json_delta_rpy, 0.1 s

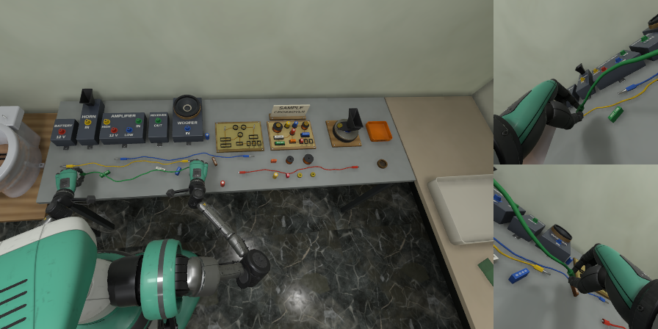R 495 -270 907, 51 -3 -86, 86 -4 51, 1, tips 15 36 125, 16 58 126, 6 45 63, -10 43 56, -22 42 51. L 480 214 909, 51 5 -86, -85 -11 -51, 1, tips 15 -36 124, 16 -58 126, 7 -45 63, -11 -43 56, -22 -42 51. Base. Camera -8 -339 2003, 41 -13 -90, -10 -99 10

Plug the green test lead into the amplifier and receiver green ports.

{"right": {"position": {"x": 2.1, "y": 6.0, "z": 2.3}, "rotation": {"roll": 3.8, "pitch": 1.6, "yaw": 1.6}, "grip": 0.00, "thumb": {"thumb_x": 0.3, "thumb_y": 1.9, "thumb_z": -1.0}, "index": {"index_x": 0.6, "index_y": -2.0, "index_z": -1.1}}, "left": {"position": {"x": 3.7, "y": -6.9, "z": 3.5}, "rotation": {"roll": -3.6, "pitch": 1.6, "yaw": -1.3}, "grip": 0.00, "thumb": {"thumb_x": 0.0, "thumb_y": -1.0, "thumb_z": 0.0}}}
